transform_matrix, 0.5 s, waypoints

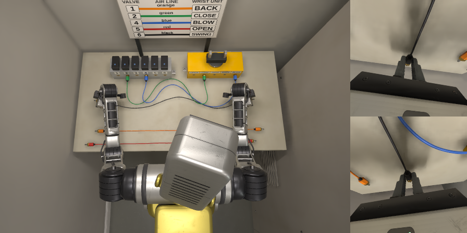R 457 -361 867, 8 -48 -87, 99 15 0, 17. L 454 416 870, 7 49 -87, -99 14 0, 17. Base. Camera 76 23 2001, 25 0 -97, 0 -100 0
right matrix: -0.133 0.988 0.078 0.457 0.862 0.154 -0.483 -0.361 -0.489 0.003 -0.872 0.867; gripper: 0.017
left matrix: -0.121 -0.990 0.073 0.454 -0.860 0.142 0.491 0.416 -0.496 -0.003 -0.868 0.870; gripper: 0.017
base: 0.000 0.000 0.000

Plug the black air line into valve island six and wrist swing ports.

right matrix: -0.593 0.734 0.330 0.485 0.643 0.679 -0.355 -0.283 -0.485 0.002 -0.875 0.896; gripper: 0.000
left matrix: -0.579 -0.743 0.334 0.484 -0.648 0.669 0.365 0.267 -0.495 -0.005 -0.869 0.896; gripper: 0.000
